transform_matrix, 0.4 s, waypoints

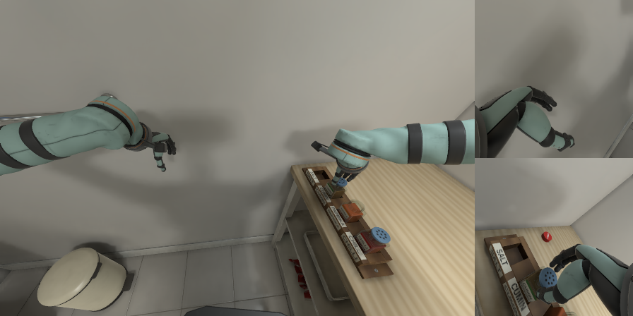R 499 -297 103, 0 1 -100, 49 -87 -1, 42, tips 13 12 105, 18 66 105, 3 66 105. L 485 236 178, 0 0 -100, -100 0 0, 57, tips 13 -5 105, 18 -74 106, 3 -74 105. Base. Camera 158 6 496, 73 5 -68, 6 -100 -1
right matrix: 0.869 0.494 0.003 0.499 0.494 -0.869 0.010 -0.297 0.008 -0.008 -1.000 0.103; gripper: 0.042; thumb: 0.013 0.012 0.105; index: 0.018 0.066 0.105; middle: 0.003 0.066 0.105
left matrix: 0.001 -1.000 0.001 0.485 -1.000 -0.001 0.001 0.236 -0.001 -0.001 -1.000 0.178; gripper: 0.057; thumb: 0.013 -0.005 0.105; index: 0.018 -0.074 0.106; middle: 0.003 -0.074 0.105
base: 0.000 0.000 0.000

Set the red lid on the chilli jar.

right matrix: 0.869 0.494 0.003 0.499 0.494 -0.869 0.010 -0.297 0.008 -0.008 -1.000 0.105; gripper: 0.048; thumb: 0.012 0.009 0.105; index: 0.018 0.070 0.105; middle: 0.003 0.070 0.105
left index: 0.018 -0.074 0.105; middle: 0.003 -0.075 0.105
